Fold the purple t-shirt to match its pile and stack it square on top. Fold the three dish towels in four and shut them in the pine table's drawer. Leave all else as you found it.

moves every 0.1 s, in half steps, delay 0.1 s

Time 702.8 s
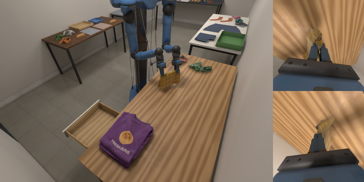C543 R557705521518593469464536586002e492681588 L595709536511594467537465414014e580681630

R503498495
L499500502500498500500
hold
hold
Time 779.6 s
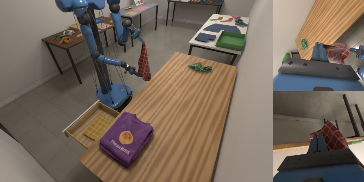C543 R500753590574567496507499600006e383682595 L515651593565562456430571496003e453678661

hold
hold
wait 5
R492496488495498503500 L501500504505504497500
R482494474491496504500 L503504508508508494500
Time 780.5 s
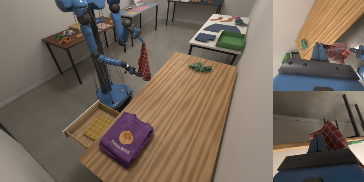C543 R500753590574567496507499600006e383682595 L515651593565562456430571496003e453678661

R476490461487494506500 L505506511513512494500
R472486451486492507500 L506506513518514490500
R471484450485490510500 L507506514519516489500
R471482450483490511500 L507506514518516490500
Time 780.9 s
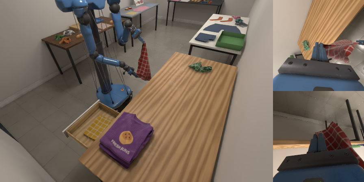C543 R495751582571570493501508600006e379682595 L516652595565563457434575509003e453679663

R474478450482492510500 L506508515518516490500
R473478453482492510500 L507508517519516492500
R474474455484490508500 L507506514519516492500
R475472456484490508500 L506506513518518490500
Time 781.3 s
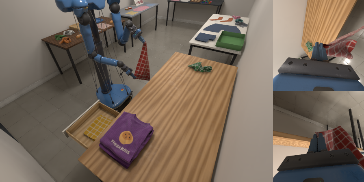C543 R488745570566575489492522597006e375682597 L518654599564565458443576530003e453679665

R475470456482492510500 L507508514518518490500
R476464458482492510500 L507508514518516490500
R478462460485492510500 L507506514519516492500
R479460461485492510500 L507506514519518492500
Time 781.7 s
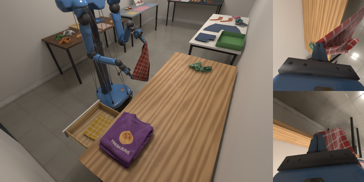C543 R483738560561577484483533593006e373682598 L519656602563566458454575548003e453680667

R481458465482490510500 L507508514518518490500
R482458466482490510500 L507508514518516490500
R482456466484492508500 L506506515518516490500
R483452468484492508500 L506508515518518490500
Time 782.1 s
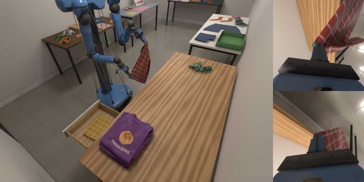C543 R479730553557579479474542587006e373682598 L521658605562567459464570562003e453680668

R484450470482490510500 L507508514519518492500
R486448473482490510500 L507506514519518492500
R489448476485492510500 L507506514518518490500
R490446478485492510500 L507506514516518492500
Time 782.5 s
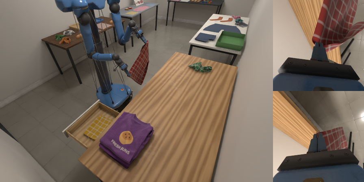C543 R475719546554580473465550579006e373682598 L522659608560569460479562575003e453680670

R491444480482490510500 L507506514516518492500
R492442481482490510500 L508508516518518490500
R493440483484492508500 L507508514519518492500
R494440485484492508500 L506508515517518493500
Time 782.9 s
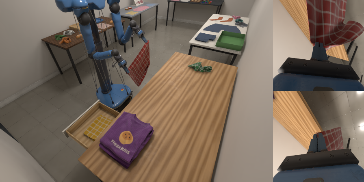C543 R473706542550580467455557569006e376682597 L524661611560570460494553585003e452680672

R497440488483490511500 L507508514516518492500
R499438491483490511500 L507508514516518492500
R501436494484490508500 L507506514517518493500
R503436498484492508500 L507506514519518492500
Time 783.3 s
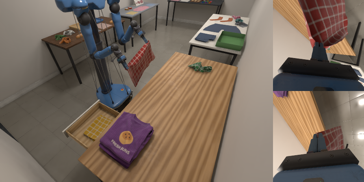C543 R472691539546579459445561557006e383682593 L526663615558572461511540591003e452681673

R504436499484492508500 L507506514518520490500
R506434501484490508500 L506508515516520492500
R506434501485490510500 L507508514516518492500
R508436504485492510500 L507506514515518494500
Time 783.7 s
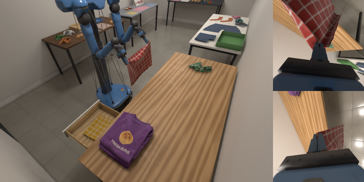C543 R473678539544577454439564547006e389682591 L527665618557573462526528592003e452681674

R506450506487494506500 L505506511514514495500
R505464504491494504500 L503504508509510496500
R501482502
hold
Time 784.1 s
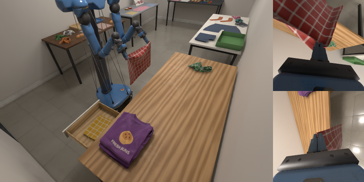C543 R475667539543574449433564537006e397680589 L529666620556574463537518591003e452681675

R500498500
L500500500
hold
hold
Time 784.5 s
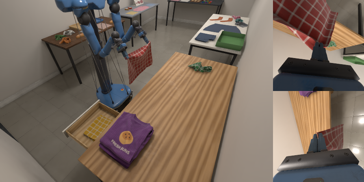C543 R475666540543574449432564536006e398680588 L528666620556574463537517591003e452681675

hold
hold
hold
hold
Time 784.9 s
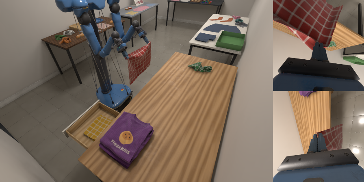C543 R475666540543574449432564536006e398680588 L529666620556574463537517591003e452681675

hold
hold
hold
hold
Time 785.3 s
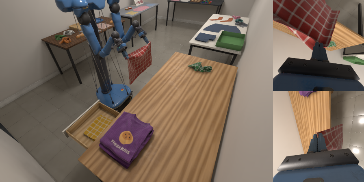C543 R475666540543574449432564537006e398680589 L529666620556574463537517591003e452681675

hold
hold
hold
hold
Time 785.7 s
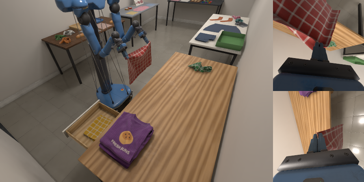C543 R475666540543574449432564537006e398680589 L529666620556574463537517591003e452681675

hold
hold
hold
hold
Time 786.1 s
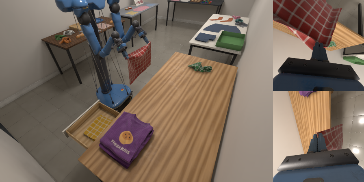C543 R475666540543574449432564537006e398680588 L529666620556574463537517591003e452681675

hold
hold
hold
hold
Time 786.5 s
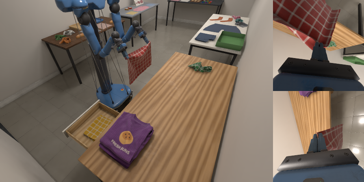C543 R475666540543574449432564537006e398680588 L529666620556574463537517591003e452681675

hold
hold
hold
hold
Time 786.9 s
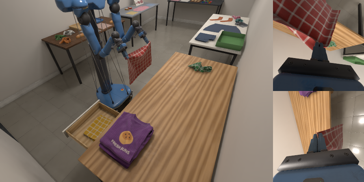C543 R475666540543574449432564537006e398680588 L529666620556574463537517591003e452681675

hold
hold
hold
R508498494 L507494496501502497500
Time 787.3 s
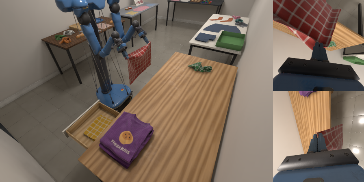C543 R475666540543574449432564537006e398680588 L529666620556574463537517591003e452681675

R515494487 L516490492502504496500
R524492479497500499500 L526488485502504496500
R531490474 L531486481502504496500
R533490473499500498500 L534484482503506493500
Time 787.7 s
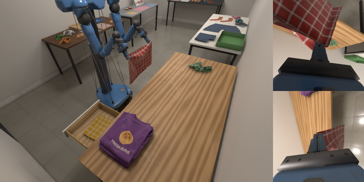C543 R478665537543574448433565536006e401679587 L532664618556574463539516591003e455680673

R531488474498500497500 L532484483503506493500
R523490480 L524486486501504494500
R514494488 L516490492
R506496494499498498500 L506494498502502499500
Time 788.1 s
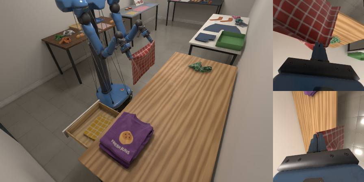C543 R485663531544573447433566535006e407677584 L539661614558572462543512589003e461678669

hold
hold
hold
hold
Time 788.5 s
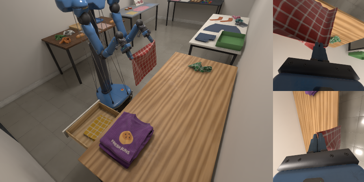C543 R485662530545572447434566535006e408677583 L540661614558572462544512589003e462678668

hold
B501500500
B504500500
B508500500
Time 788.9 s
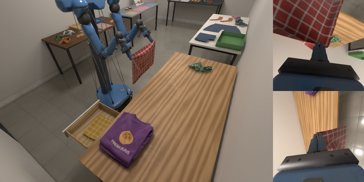C543 R486662530545572447434566535006e408677583 L540661614558572462544512589003e462678668

B512500500
B515500500
B518500500
B521500501
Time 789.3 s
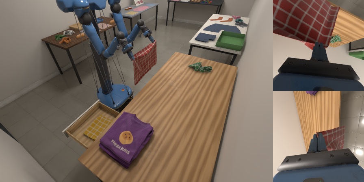C543 R489662528545572447434566535006e412677581 L543661612558572462544512589003e466678665

B523500501
B525500500
B528500500
R502500499 B530500501
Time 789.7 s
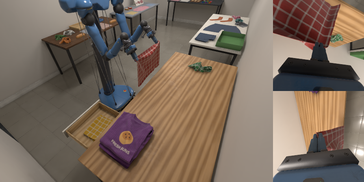C543 R498662522545572447434566534006e420677575 L552661606558572462544512589003e475678660

B532500501
B534500500
B535500500
B536500501
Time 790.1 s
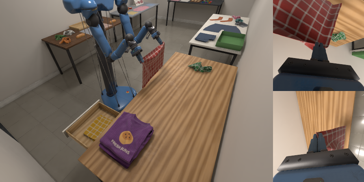C543 R510662514545572447434566534006e432677567 L564661598558572462544512589003e487678652

B537500501
B537500501
B537500501
B537500501
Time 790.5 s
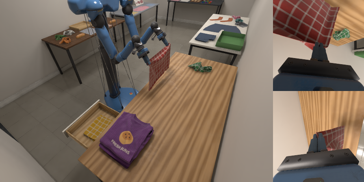C543 R524662505545572447433566534006e446677558 L578661589558572462544512589003e500678643

B537500500
B536500500
B535501501
B533501501
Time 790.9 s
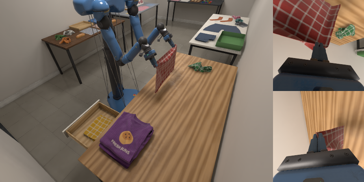C543 R538662496545572448433566534006e460677548 L592661580558572462544512589003e514678634

B531500500
L498498501 B530500500
B528500501
B525500501
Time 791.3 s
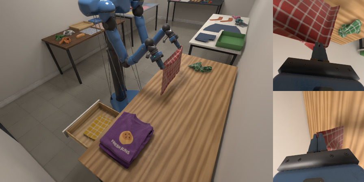C543 R551662489545572448433566534006e472677541 L604661573558572462543512589003e526678626

B522500500
B520500500
B517500500
B514500501
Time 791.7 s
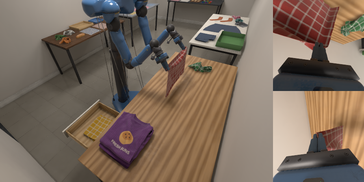C543 R560663483545572448433566534006e481677535 L613661567558572462543512589003e535678620

B510500500
L498498501 B507500500
B504500500
hold
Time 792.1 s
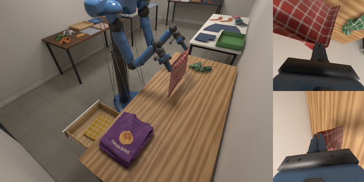C543 R564663480545572448433566534006e485677532 L617661564558572462543512589003e539678618

hold
hold
hold
hold
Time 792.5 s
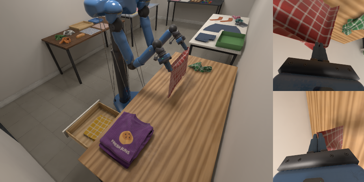C543 R564662480545572448433566534006e485677532 L617661565558572462543512589003e539678618

hold
R522500483 L522500483
R544498466 L547498466
R565500453499500498500 L568500450
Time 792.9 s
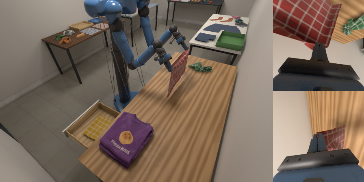C543 R566662479545572448433566534006e487676531 L619661563558572462543512589003e541677617

R580502443 L583502440
R578500441499500498500 L583500440
R572498445 L576498445499500498500
R565496453498500497500 L566496451
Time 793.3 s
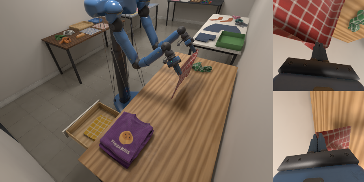C543 R584663465545572447434567534006e501668523 L638661549558572463543512589003e555669606

R560496456 L558496457499502498500
R553498460 L553498460
R547498466498500497500 L548500464499500498500
R542498470 L541500468
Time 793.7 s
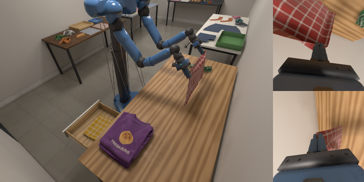C543 R595662457546571447435568533006e507663518 L650661541558572462544512589003e562663601

R536498474 L536500474499500498500
R527498480499500498500 L526498481
R519500485 L520498487
R511500491499500498500 L512500492499502498500
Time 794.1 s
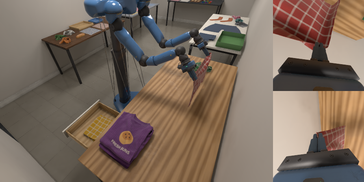C543 R604663451547570446436569533006e513657515 L658661534559571462544512589003e567658598

R507504496499500496500 L505506497
R502530499 L500532500502502499500
R497556502500500500500 L495556503
R487554509 L485556510503502501500
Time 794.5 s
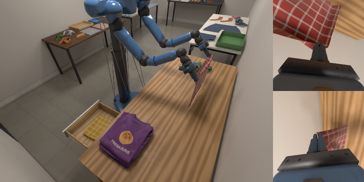C543 R606668449548569446437570533006e511659515 L660666533559571461545511589003e566659599

R475540517501500502500 L472542519504502502500
R458532528502500503500 L457530529505502504500
R447526535503500505500 L445526536505502504500
R447526535503500505500 L443528538506502506500
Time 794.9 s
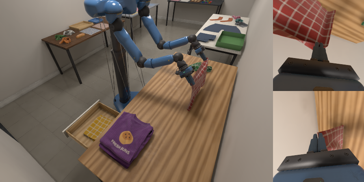C543 R600676453547570446436569534006e506663518 L654675537557573462546510588003e561664602

R450532533503500505500 L448534534507502507500
R455536530503502505500 L453536531508502509500
R458538528503502505500 L457538529508502509500
R458540530503500505500 L457540529507500510500
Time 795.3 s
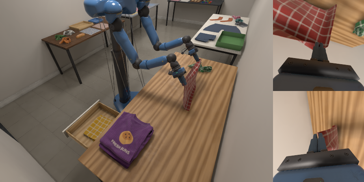C543 R589683460544573448434566536006e497670524 L642682545553577465547508588003e553670608

R459536529503500505500 L458538528506500508500
R475520517 L473522518
R492506506
hold
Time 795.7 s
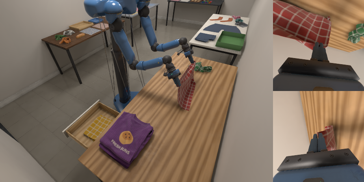C543 R581690466542575449432563537006e489675528 L634689550548581468547507588003e547674612

hold
hold
hold
hold
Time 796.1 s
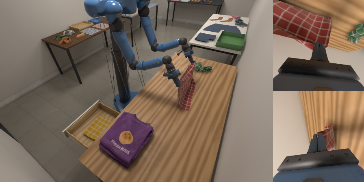C543 R581690466542575449432563537006e490675528 L634690550548582468547507588003e547674612

R480516513501500502500 L480516513505500504500
R462534525503500505500 L462534525507502507500
R457540529503500505500 L455540530506502508500
R457540529503500505500 L455540530507500510500
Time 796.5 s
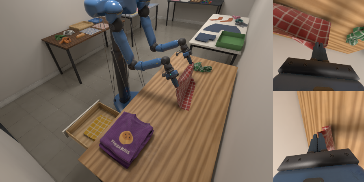C543 R577694468540577450431561538006e486676530 L630693553546584470547506588003e544676614

R458542528503500505500 L457542529508500509500
R458542528503502505500 L458544528508502509500
R460542526503502505500 L458544528507502510500
R460544526504500507500 L458542528507502510500
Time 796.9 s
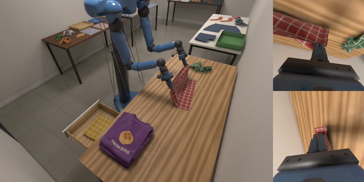C543 R568704475537579452429558540006e476680535 L620703559539588474547505588003e537679619

R458542528504500507500 L459542529507502510500
R458542528503500505500 L459544529507500510500
R458542528503500505500 L457542529507500507500
R458542528503500505500 L457542529507502507500
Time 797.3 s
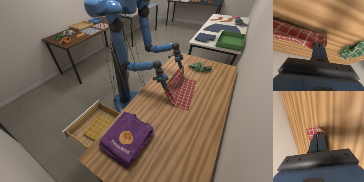C543 R559713481534582454427553542006e467681539 L611713566532592478548504588003e530681624

R458542528502500503500 L458542528507502510500
R458542528502500503500 L458544528507502510500
R460542526503500505500 L458544528508502509500
R460542526 L458542528508500509500
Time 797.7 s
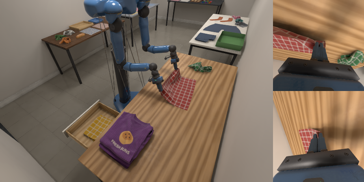C543 R549723487531584456425550543006e458682544 L602722572526595483549503587003e523682629

R458542528502502503500 L457540529507500510500
R457540529503502505500 L457540529507502510500
R457538529 L455540530507502510500
R457538529502500503500 L455538530506502508500
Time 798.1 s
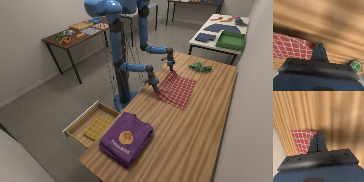C543 R540732493528586457424547545006e449682547 L592732578518598488549502587003e517682633

R455536530502500503500 L455536530506502508500
R453534531502500503500 L453534531508502509500
R455534530504500502500 L453534531508502509500
R458532528505500504500 L456532531506504508500
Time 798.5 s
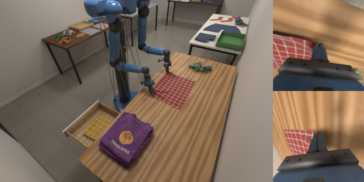C543 R530741500526587458423545545006e439680550 L582740585512599492550501586003e511682638

R467522522 L464524526504504507500
R477514515 L475516517503502505500
R490508507501500502500 L488508508502502503500
R497502502 L497502502
